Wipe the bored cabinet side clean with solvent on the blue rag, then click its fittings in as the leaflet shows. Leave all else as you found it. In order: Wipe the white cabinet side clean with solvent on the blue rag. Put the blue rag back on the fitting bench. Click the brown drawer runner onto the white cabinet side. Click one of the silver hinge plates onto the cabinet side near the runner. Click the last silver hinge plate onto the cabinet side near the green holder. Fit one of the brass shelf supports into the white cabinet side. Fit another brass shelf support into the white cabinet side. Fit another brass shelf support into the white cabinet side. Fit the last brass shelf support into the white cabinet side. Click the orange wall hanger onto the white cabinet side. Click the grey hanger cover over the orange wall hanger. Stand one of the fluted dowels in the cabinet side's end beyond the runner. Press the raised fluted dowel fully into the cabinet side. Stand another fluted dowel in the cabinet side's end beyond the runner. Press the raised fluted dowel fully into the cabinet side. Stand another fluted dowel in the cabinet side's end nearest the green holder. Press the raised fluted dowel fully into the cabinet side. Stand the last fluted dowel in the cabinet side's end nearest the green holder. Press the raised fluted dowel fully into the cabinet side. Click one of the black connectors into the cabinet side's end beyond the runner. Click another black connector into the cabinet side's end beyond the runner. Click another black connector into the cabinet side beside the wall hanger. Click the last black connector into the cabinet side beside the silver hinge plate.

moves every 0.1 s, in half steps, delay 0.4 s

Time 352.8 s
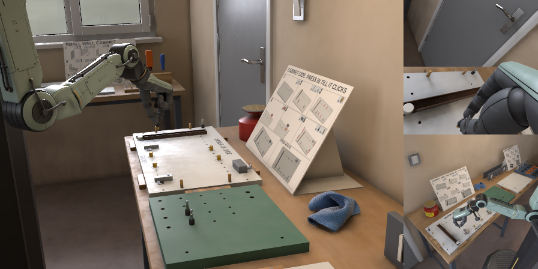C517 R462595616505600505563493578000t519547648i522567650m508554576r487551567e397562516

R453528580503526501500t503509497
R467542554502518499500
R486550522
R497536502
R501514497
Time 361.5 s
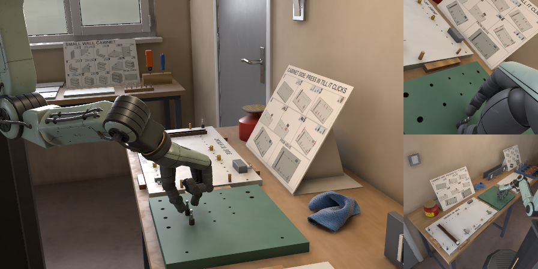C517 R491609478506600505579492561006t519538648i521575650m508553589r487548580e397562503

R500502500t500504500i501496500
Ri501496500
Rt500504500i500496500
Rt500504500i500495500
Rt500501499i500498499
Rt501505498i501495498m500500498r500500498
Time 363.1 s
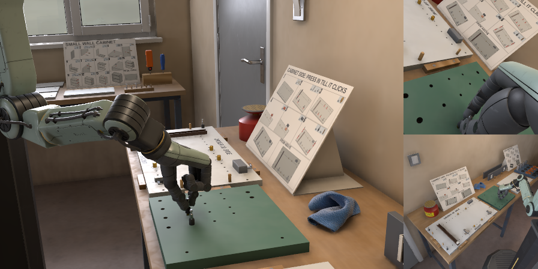C517 R491607478506600505579492561000t519546648i522566650m508553582r487549573e397562503

R554478570m500501497r500501498
R560494575
R562500577
R560500578
R560500578
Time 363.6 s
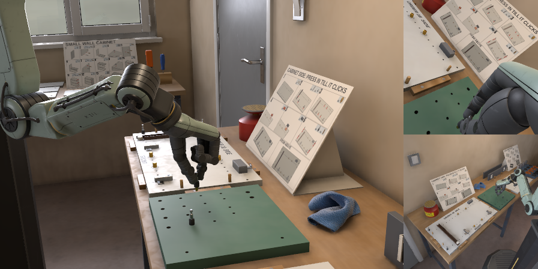C517 R498595487506600505579492561000t519546648i522566650m508553577r486550568e400562502

R560500578
R560500578
R559504576
R557520570
R549538561500502500500
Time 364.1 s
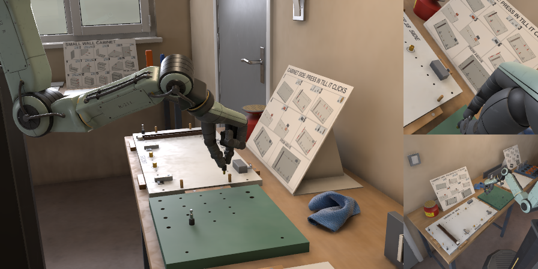C517 R514595509505600505579493561000t519546648i522566650m508554575r486551568e408561503

R527548537
R510546510501500497500
R499530498
hold
R499502498
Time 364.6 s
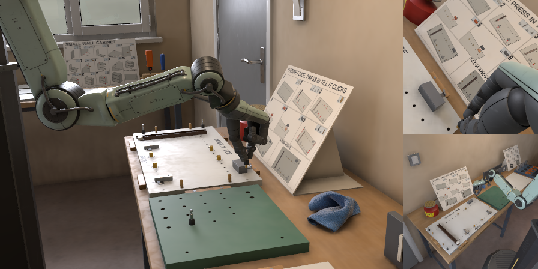C517 R529600528504600504580494560000t519546648i522566650m508554575r486551567e420559506

hold
R500502500
R498508501
R496512501
R497510499
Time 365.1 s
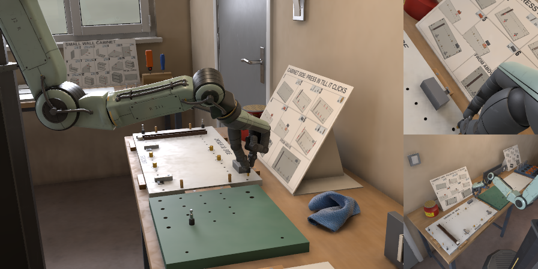C517 R529605529506600505579493560000t519546648i522566650m508554575r486551567e420559507

R500508500
R501506502
R500506500
hold
R500504500
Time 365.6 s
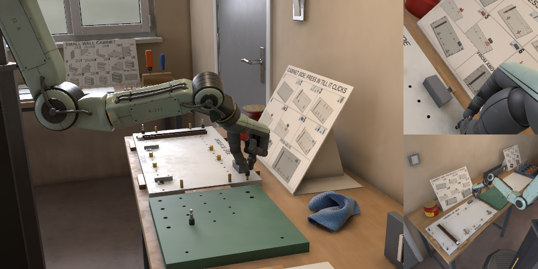C517 R529608529506600505579493560000t519546648i522566650m508554575r486551567e419559507

hold
R500502500
R500504500
R499510498
R497518499
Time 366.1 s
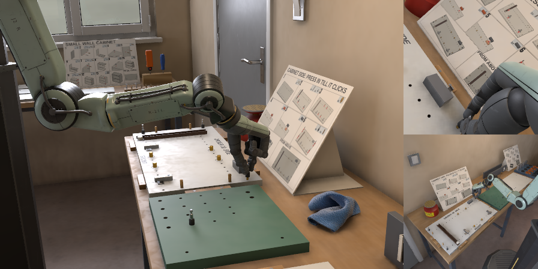C517 R529609529506600505579492560000t519546648i522566650m508554575r486551567e419559507

R496524501
R496528501
R496532501
R494536499
R497530499
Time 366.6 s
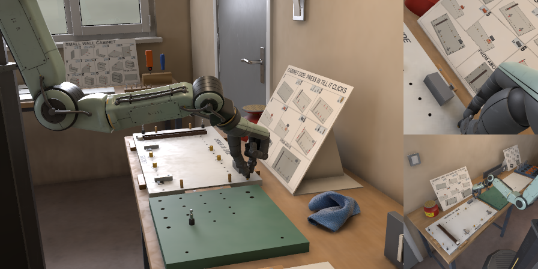C517 R529610529506600505579492560000t518546648i522566650m508554575r486551568e419559507

R497528499t502504499i501495498m500499502r500500501
R500512500m500499503r500500503
R501498502m500499504r500499503
R503496501
Rt502507498i501493498
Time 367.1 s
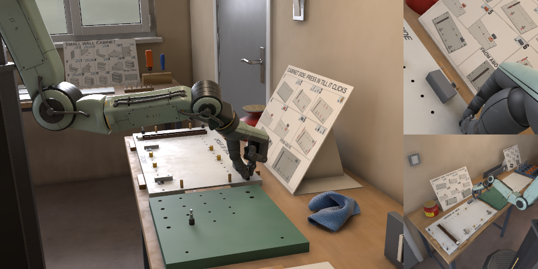C517 R529612529507600505579491560000t518547648i522566650m508554575r486551568e418559507

hold
R500498500t501509498i501492498m500501498r500501499
Rt501507498i501493498
Rt500502499i500498499m500500499
R500496500t500499500i500501500m500499502r500499501
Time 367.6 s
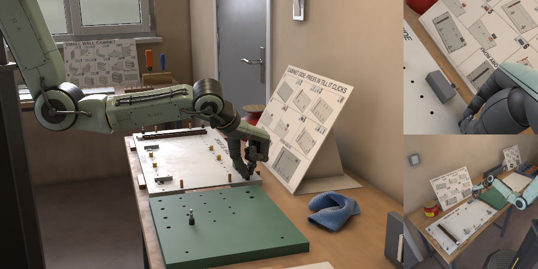C517 R529611529506600505579493560000t519546648i522566650m508553580r486550571e419559507

Rm500499502
Rt500499500i500501500
R500498500i500501500
R500492500t501497500i500503500
R500474500t501495500i499506500m500500503r500499503
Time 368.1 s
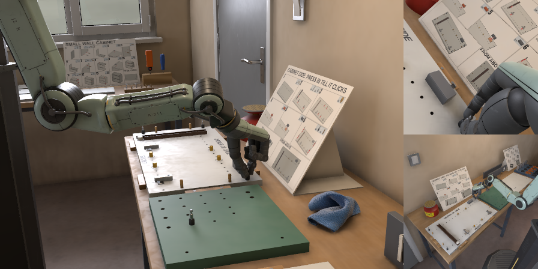C517 R529611529506600505579493560000t518544648i522567650m508553579r486550570e418559507

R497454495t501495500m500501504r500499505
R484446472i499504500m500501505r500499506
R469448446m500501504r500500505
R457468425r500500504
R449490414m499500502
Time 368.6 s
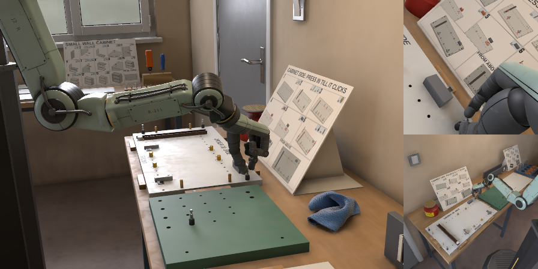C517 R529606529506600505579492560003t519540648i522572650m508553582r487549572e419559507

R448500412m499500502
R448502412
R448502412m500499502
R447502411
R447502411
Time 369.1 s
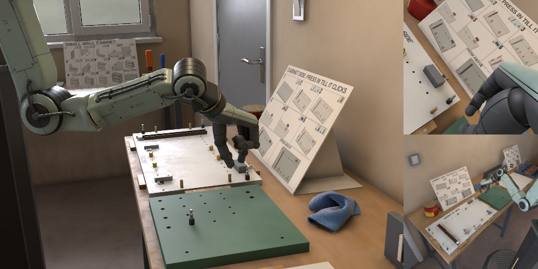C517 R519597511507600505579492560006t519538648i521574650m508554587r487549579e413560504

R447502411
R447504411
R450504415
R460504430
R472506451501500502500
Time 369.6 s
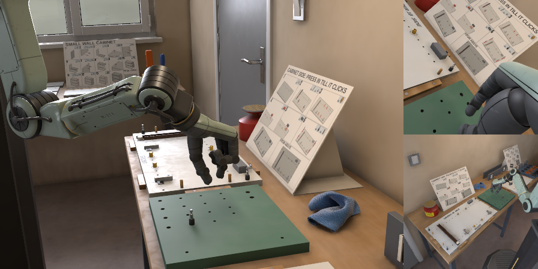C517 R504597486507600505579491560006t519538648i521574650m508553589r487549579e406561500

R485506474
hold
hold
hold
R498522501498500501500
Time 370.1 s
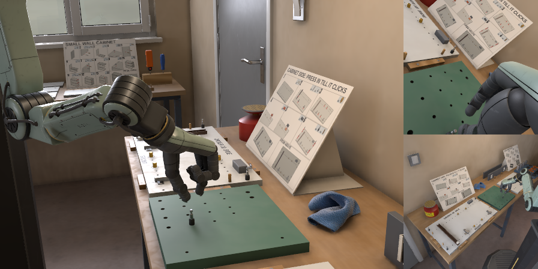C517 R494598467507600506579491560006t519538648i521574650m508553589r487549579e405561496

R497544502
R498548501
R500542500
R499526498
hold
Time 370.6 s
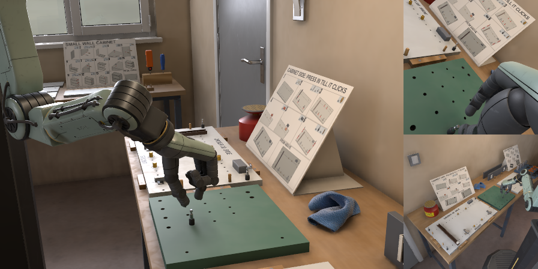C517 R493602467506600505579492560006t519538648i521574650m508553589r487549579e405561496

R498500501
hold
hold
hold
R502502499t500502500i500497500
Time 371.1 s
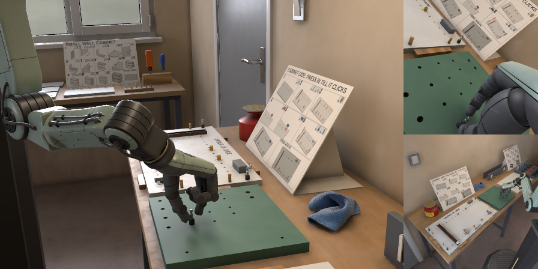C517 R493609467506600505579492560006t519538648i521574650m508553589r487549579e404561497

Rt500504500i500495500
R500502500
Rt500503500i500495500
Rt500503500i500495500
Rt500503500i501495500
Rt500503501i501494500
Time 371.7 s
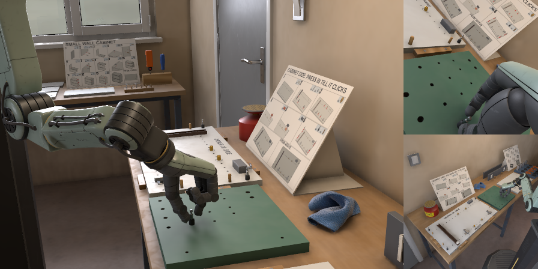C517 R493609467506600505579492560003t519540648i521572650m508553589r487549579e404561497

Rt500501500i500497499
Rt501504498i501494497m500500499r500500499
Rt501508496i501491496m500500496r500500496
Rt501510497
Ri501492497m500500496r500500496
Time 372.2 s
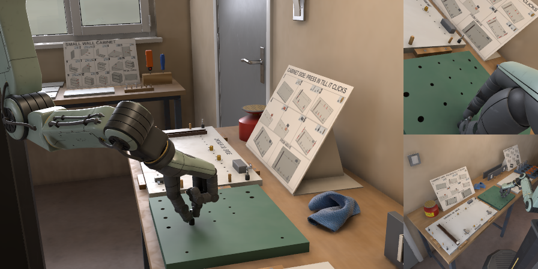C517 R493609467506600505579492560000t519544649i522566651m508553589r487549579e404561497

R500498500m500500496r500500497
R500488500r500500497
R500476500t502508497m500500496r500501497
R501458502
R498442508498498501500m500500496r500501497
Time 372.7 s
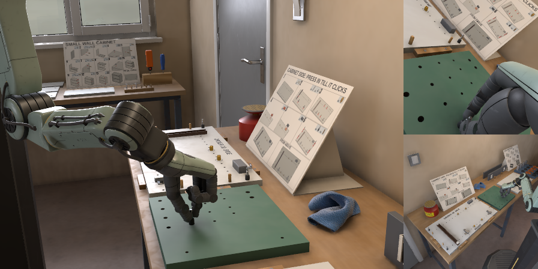C517 R493609467506600505579492560000t519544648i522565650m508553585r487549575e404561497

R489446537498488501500
R477462569501478502500m500500497r500501497
R470480588501474502500m500501498
R466494593499472503500
R466500596499472503500
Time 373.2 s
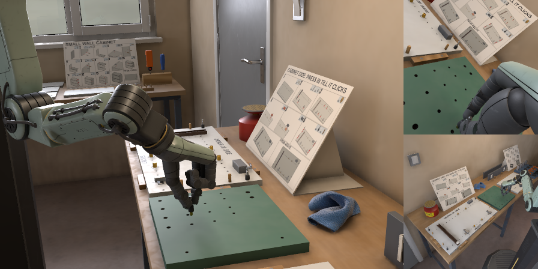C517 R493600468506600504579493561000t519544648i522565650m508553579r486550571e404561497

R467502595501472502500
R467502595501470502500
R467504595501470502500
R468520589501474502500
R472536577501478502500
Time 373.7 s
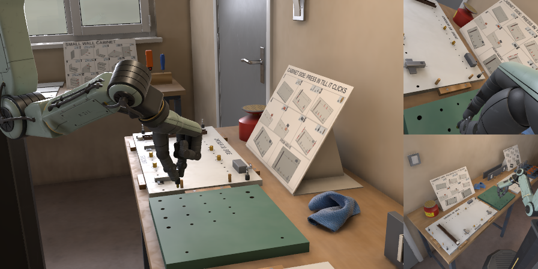C517 R485595491504600504563495578000t519544648i522564650m508554576r486551568e397562504

R482548548503486501500
R492548517
R499530503502498499500
R500510500
hold
